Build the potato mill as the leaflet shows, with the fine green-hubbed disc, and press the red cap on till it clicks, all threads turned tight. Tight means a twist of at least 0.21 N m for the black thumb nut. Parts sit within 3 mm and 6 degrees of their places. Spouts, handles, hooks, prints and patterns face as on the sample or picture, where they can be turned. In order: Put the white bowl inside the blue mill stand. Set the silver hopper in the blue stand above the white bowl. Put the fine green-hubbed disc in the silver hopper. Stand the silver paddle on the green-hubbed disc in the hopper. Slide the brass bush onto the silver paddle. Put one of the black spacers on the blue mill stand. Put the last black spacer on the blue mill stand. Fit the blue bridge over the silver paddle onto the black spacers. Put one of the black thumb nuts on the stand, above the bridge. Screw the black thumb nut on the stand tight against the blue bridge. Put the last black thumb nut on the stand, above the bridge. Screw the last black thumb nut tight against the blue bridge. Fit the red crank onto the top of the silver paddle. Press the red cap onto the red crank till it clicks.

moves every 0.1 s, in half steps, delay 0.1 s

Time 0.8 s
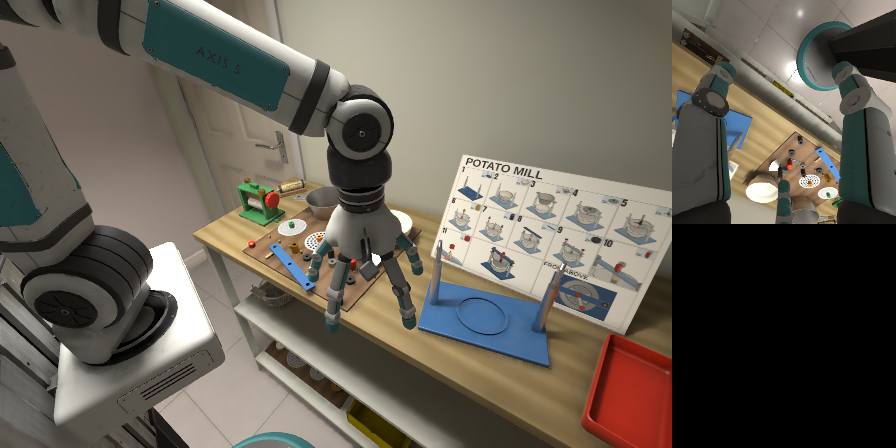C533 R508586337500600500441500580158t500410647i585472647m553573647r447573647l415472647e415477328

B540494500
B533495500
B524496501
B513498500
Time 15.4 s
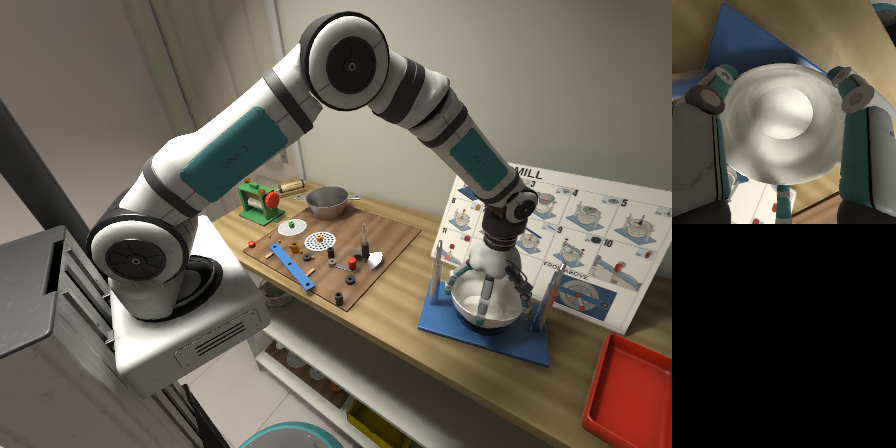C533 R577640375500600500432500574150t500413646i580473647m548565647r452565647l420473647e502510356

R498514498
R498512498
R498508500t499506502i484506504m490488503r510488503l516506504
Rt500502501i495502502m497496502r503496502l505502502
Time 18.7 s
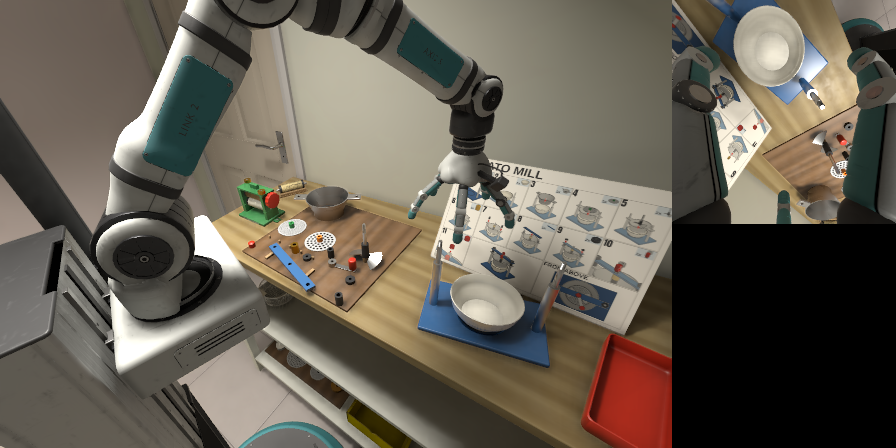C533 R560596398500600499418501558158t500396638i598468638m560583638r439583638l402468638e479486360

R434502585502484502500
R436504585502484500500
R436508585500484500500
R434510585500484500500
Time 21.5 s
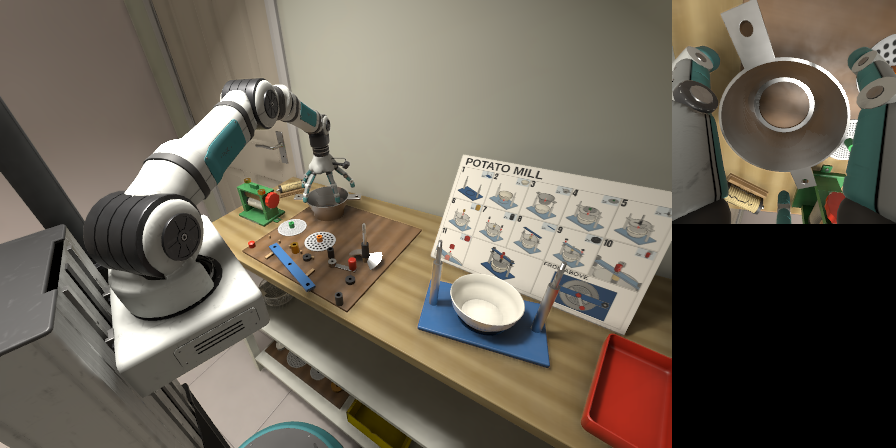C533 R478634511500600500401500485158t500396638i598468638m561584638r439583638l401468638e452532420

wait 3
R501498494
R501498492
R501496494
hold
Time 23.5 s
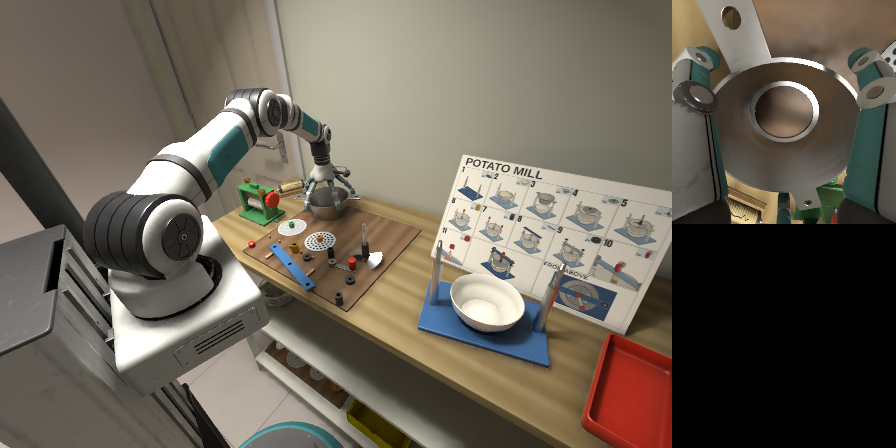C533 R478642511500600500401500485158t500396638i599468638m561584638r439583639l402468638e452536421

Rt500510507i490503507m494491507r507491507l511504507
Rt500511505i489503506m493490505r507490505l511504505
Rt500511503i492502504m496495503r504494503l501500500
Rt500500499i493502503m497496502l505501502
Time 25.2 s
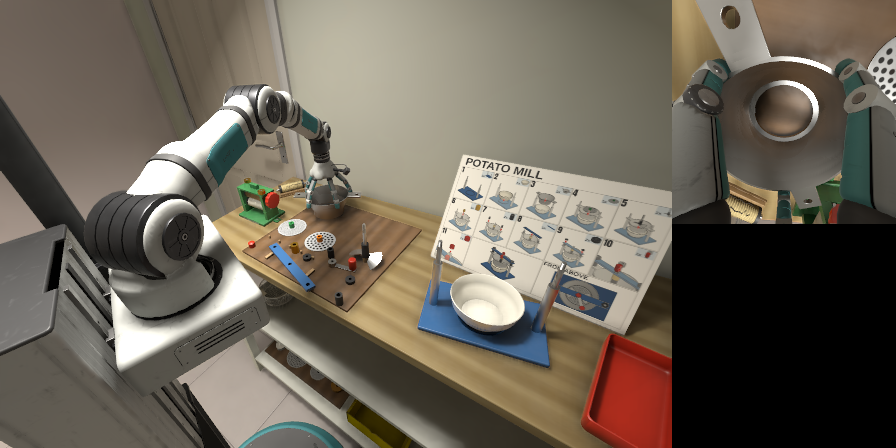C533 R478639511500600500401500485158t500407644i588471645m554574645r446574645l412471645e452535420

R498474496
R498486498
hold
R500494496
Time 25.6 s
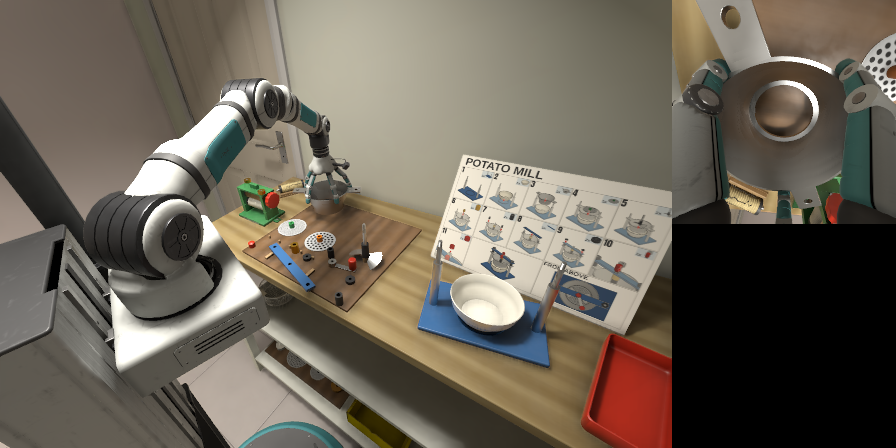C533 R478635511500600500401500485158t500407644i588471645m554574645r446574645l412471645e452532420

hold
hold
hold
R498484496
R501470494
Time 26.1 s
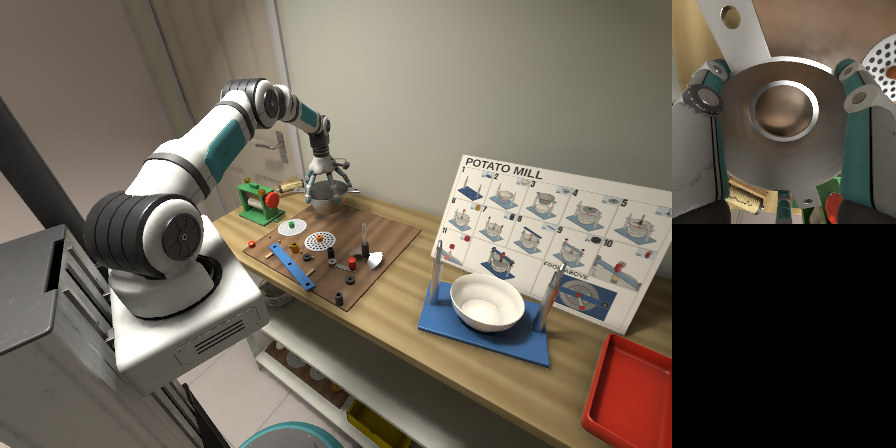C533 R478635511500600500401500485158t500407644i588471645m554574645r446574645l412471645e452531420

R508446481
R520428466500502500500
R536422448500504500500
R548428431500506500500
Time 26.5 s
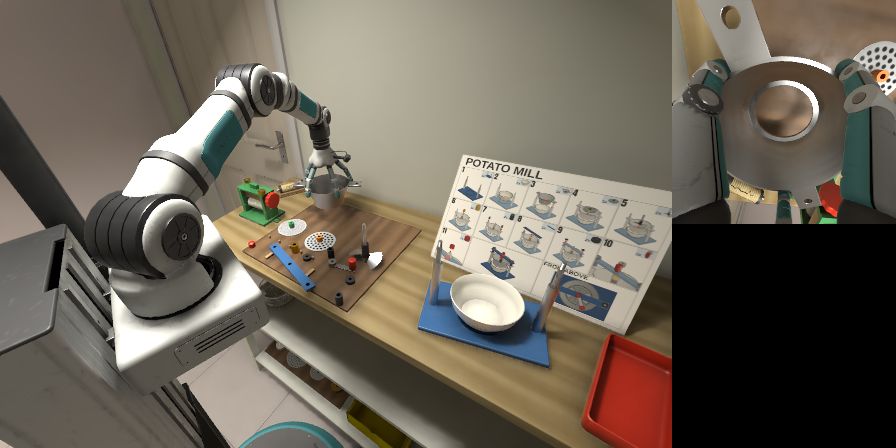C533 R480625508500600500401500486158t500407644i588471645m554574645r446574645l412471645e452522416

R553434424t499517506i474508508
R554440420500504502500
R556448418498504500500
R558450418498504500500
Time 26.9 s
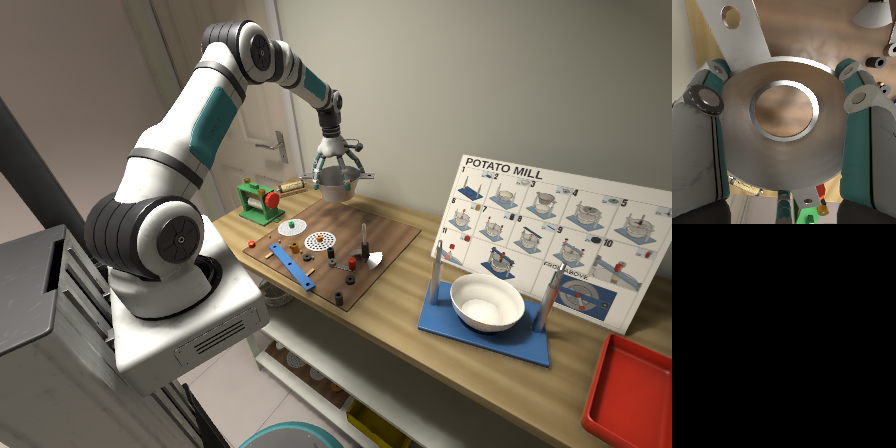C533 R491611492500600501401500489158t500407644i589471645m554574645r446574645l412471645e456505405

R558454416500504500500
R558456414500504500500
R558458414498504500500
R560460414498504500500
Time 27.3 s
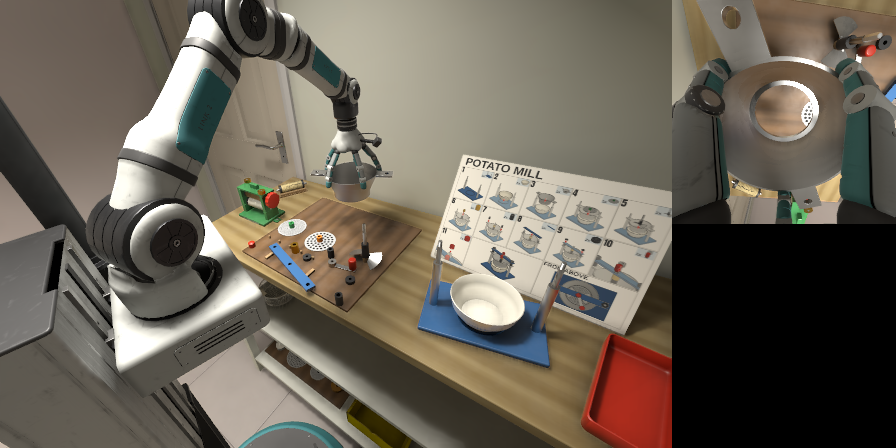C533 R504602474500600501400500493158t500407644i589471645m554574645r446574645l412471645e460494393

R561462412498504500500
R561464412500504500500
R561466412500504500500t499518505i474507507m485480507
R561468410498504500500
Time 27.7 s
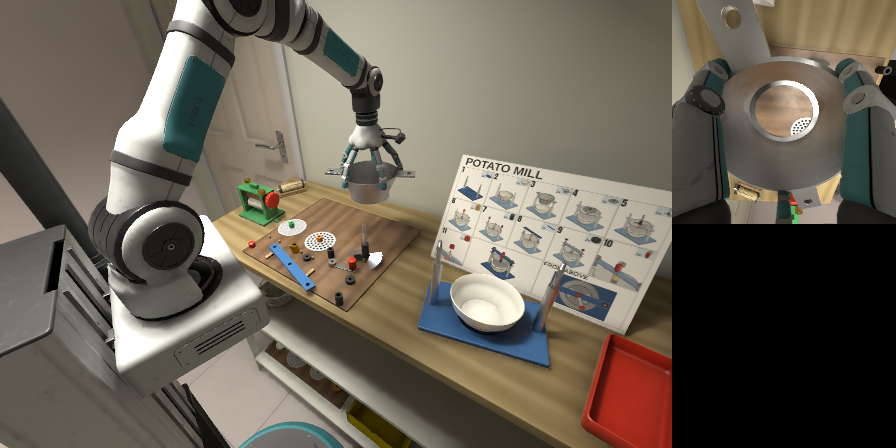C533 R518594455500600500400500496158t500407644i589471645m554574645r446574645l412471645e462487382

R561470410498504500500
R561470412500504500500
R563472413500504498500
R563474411498504498500
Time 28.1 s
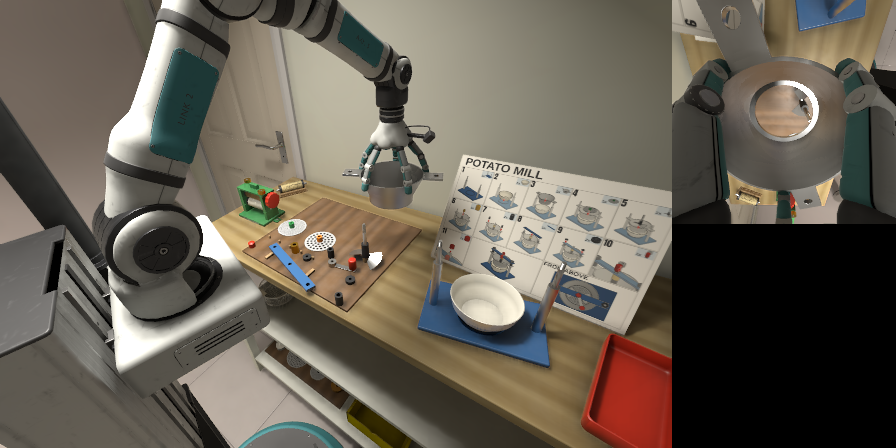C533 R532588437499600500400499499158t500407644i589471645m554574645r446574645l412471645e465483372

R563476411498504500500
R563476411500504500500
R563478409500504500500
R561480408500504500500
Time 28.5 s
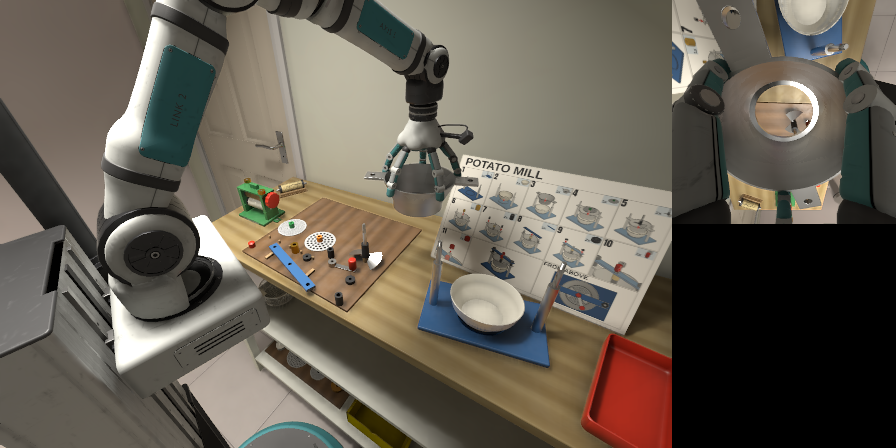C533 R546584417500600500400500501158t500407644i589471645m554574645r446574645l412472645e468481364

R561484410500506498500t499519505r515477507l528508507
R563488411
R563492409498504500500
R563496409498506500500
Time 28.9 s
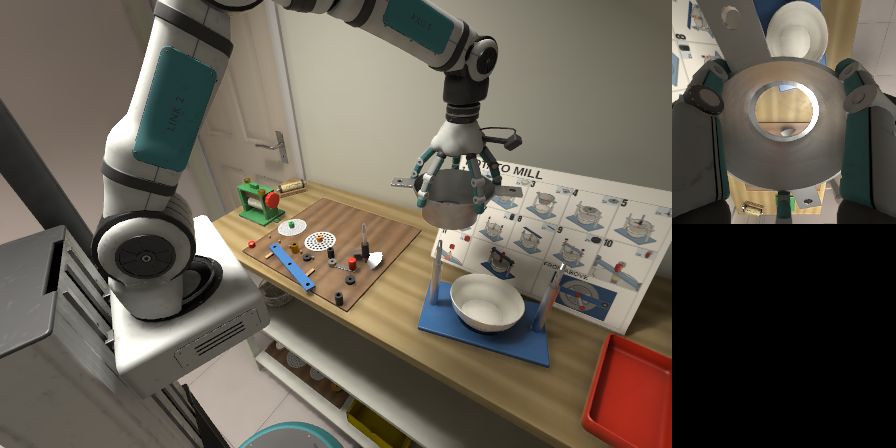C533 R560581398500600501400500505158t500407644i589471645m554574645r446574645l412471645e473482358

R561506410500506500500
R556520416500504500500
R541550440498504498500
R524576467498504498500
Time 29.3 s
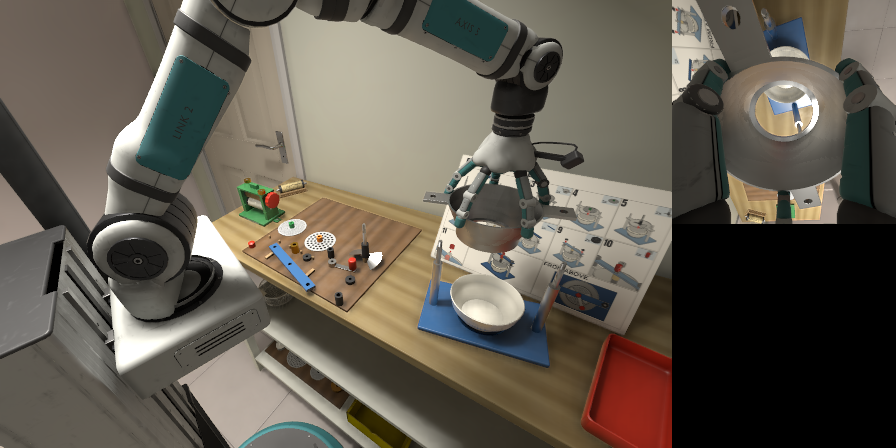C533 R574583379499600501400499509158t500407644i589471645m554574645r446574645l412471645e482486352

R506582487
R498572498
R496548500
R496526500
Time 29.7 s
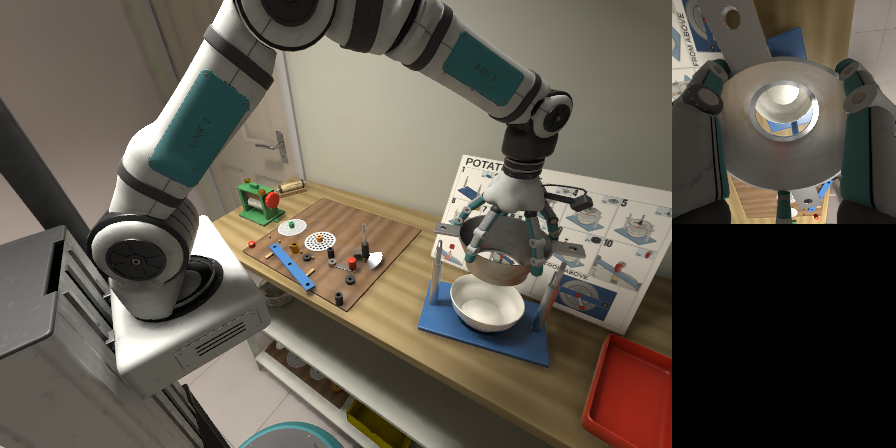C533 R577601374499600500401499510158t500407644i589471645m554574645r446574645l412471645e489492352

R496508500
R496500500
Rt499519506
hold
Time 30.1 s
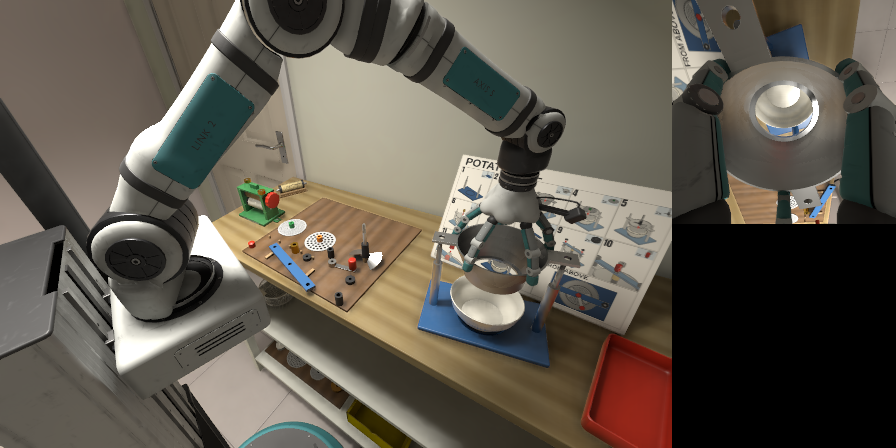C533 R577605374500600500401500510158t500407644i589471645m554574645r446574645l412471645e490494353

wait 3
R496496502
hold
hold
Rt499520506i475506507m485481507
hold
R498498500
R498506500500502500500
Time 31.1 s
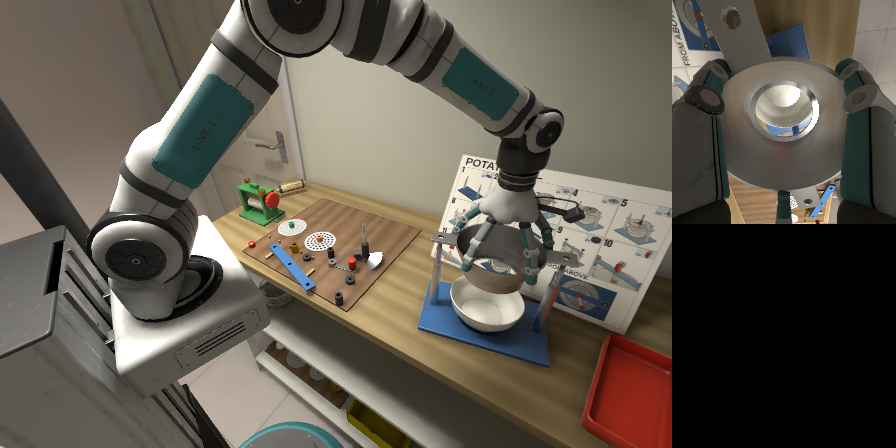C533 R577605375500600500401500510158t500407645i589471645m554575645r446574645l412471645e490494353

R498514500
R498520500
R498520498
R498516498t499520506l529507508
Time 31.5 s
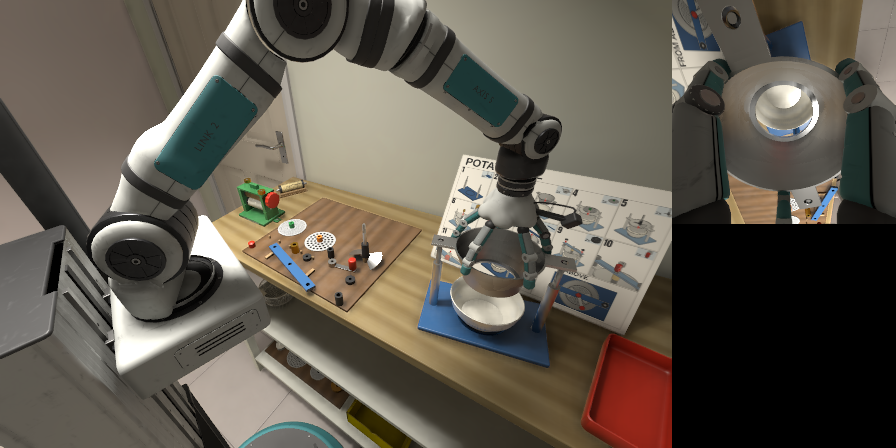C533 R577609375500600500401500511158t500407645i589471645m554575645r446574645l412471645e491495353

R498508498
Rt499520506
R496496500t499520506r515478507
Rt499520506l529508507
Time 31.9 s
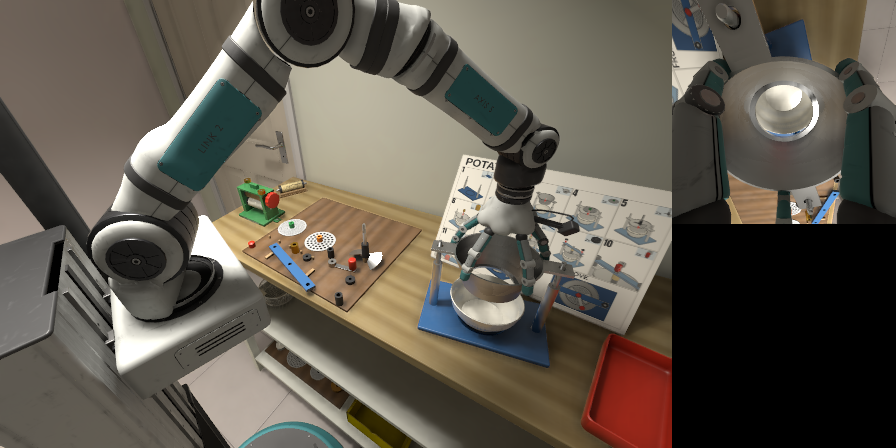C533 R577612375500600500401500511158t500407645i589471645m554575645r446574645l412471645e492496353

Rt499521506
R498504498t499521506
R498518498t499521506
R498530500t499521506
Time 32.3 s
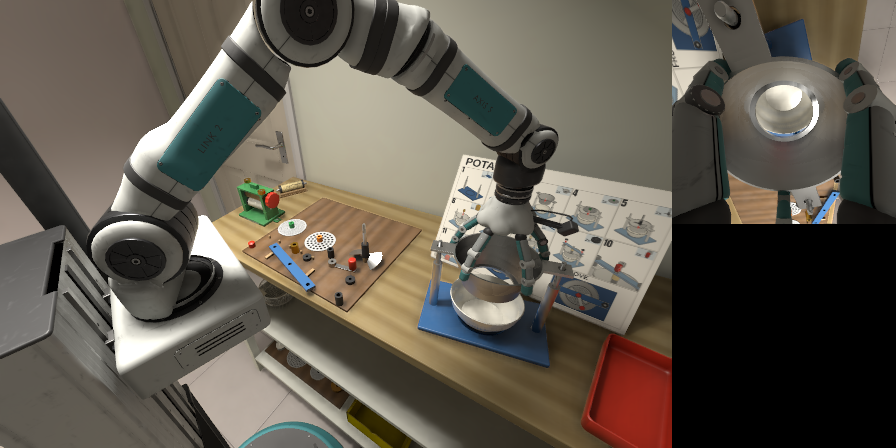C533 R577613375500600500401500511158t500407645i589471645m554575645r446574645l412471645e492496354

R498540500t499521506
R498536500t499521506
R498522498t499521506
R498510498t499510503i488503504m493490504r507489504l514504505
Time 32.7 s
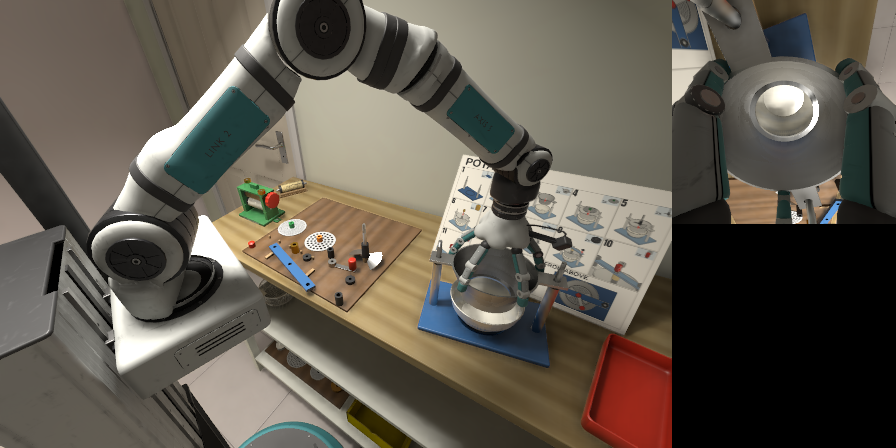C533 R577621375500600500401500511158t500407645i589471645m554575645r446574645l412471645e496500354

Rt500499500i500500501m500500501r500500501l500500501
R496498500i501500500m500501500r499500500l499500500
Rt500499500r500500499
Ri499500500m500500499r500500499l501500500
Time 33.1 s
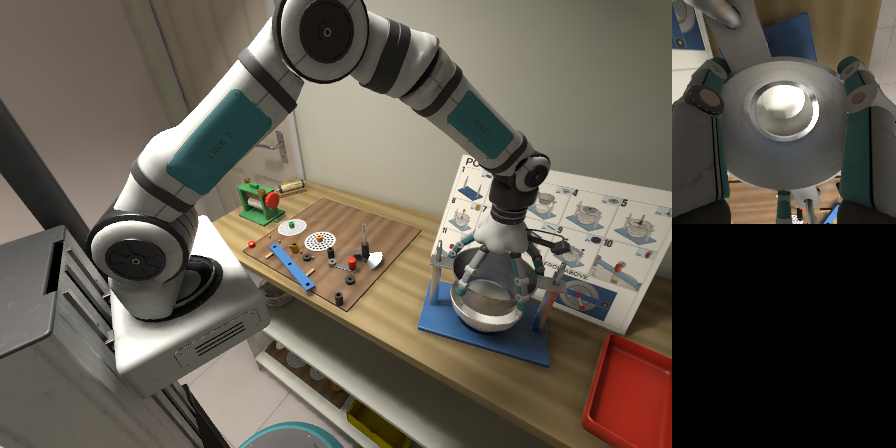C533 R577623375500600500401500511158t500405644i591470644m556577644r445576645l410471644e496501354

Rt500500499i500500499l500500499
Rt500496497i504499497m503504497r497504498l497499497
Rt500492494i508497494m506507494r495507495l492497494
Rt500493495m505506495
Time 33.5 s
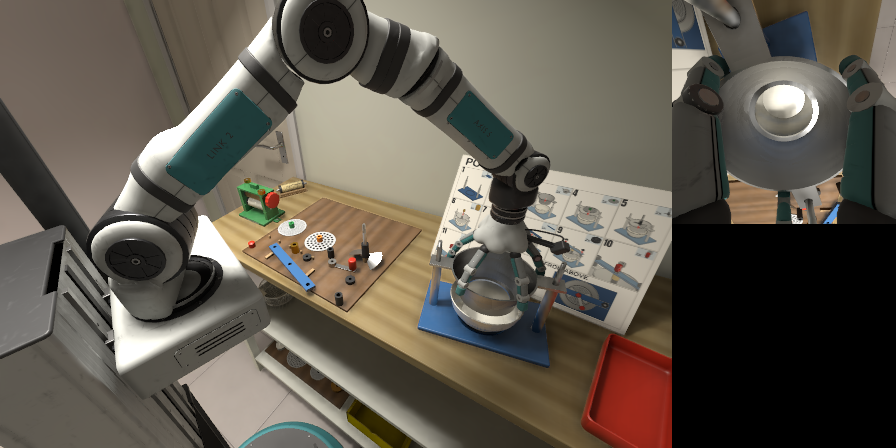C533 R577623375500600500401500511158t500403642i593470642m557578643r443578643l409470643e496501354

Rt500497498i503499497m502503497r498503497l496499497
Ri500500499r499501499
Ri499500501
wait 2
R498484498
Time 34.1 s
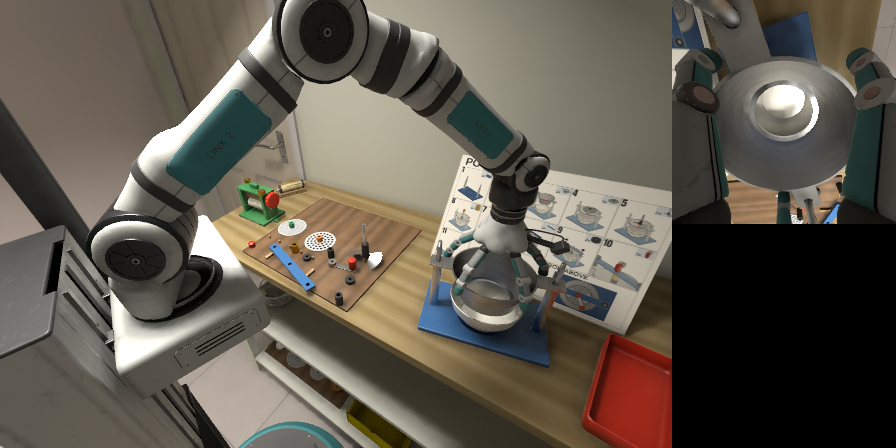C533 R577623375500600500401500511158t500398639i597468639m560582639r440582639l403469639e496501355

R498464498
R498436498
R496414500
R487404509
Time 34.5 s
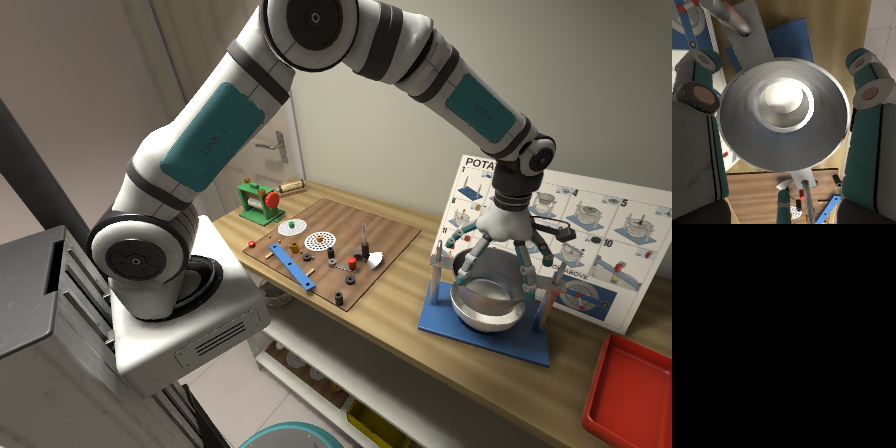C533 R577613375500600500401500511158t500398639i597468639m560582639r440582639l403469639e493498354

R476408517
R465428528
R460452534
R467474526
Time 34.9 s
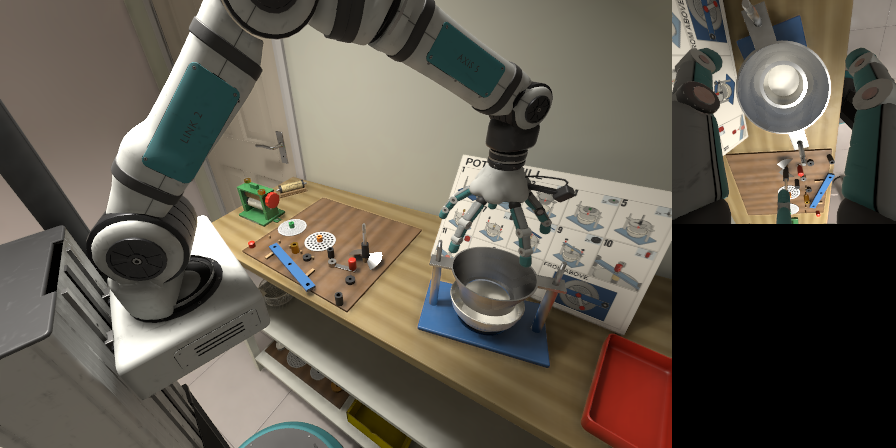C533 R571596379500600500401500511158t500398639i597468639m560582639r440582639l403469639e484489353

R478486516
R489494505
hold
hold
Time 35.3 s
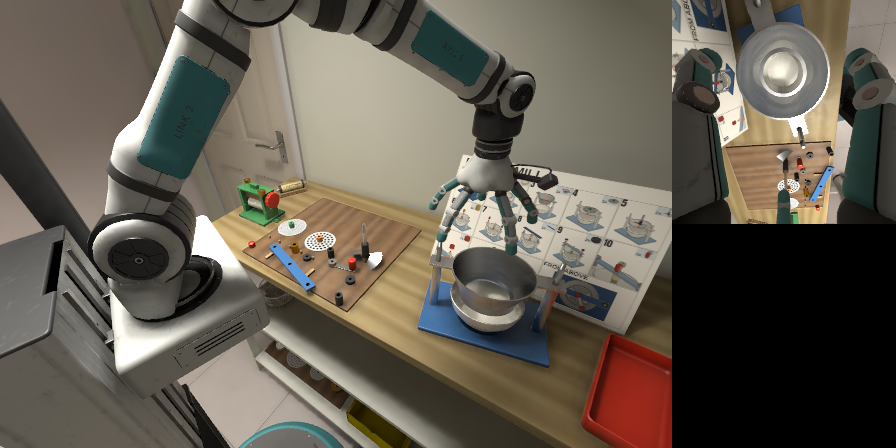C533 R568593383500600500401500511158t500398639i597468639m560582639r440582639l403469639e480486354

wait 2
Rt500501501m500500501l500500501
Rt500503503i497501502m498497503r502497502l503501503
Rt500508505i493503505m496494505r505494505l507502505
Rt500510507i490504507m494491507r506491507l510503507
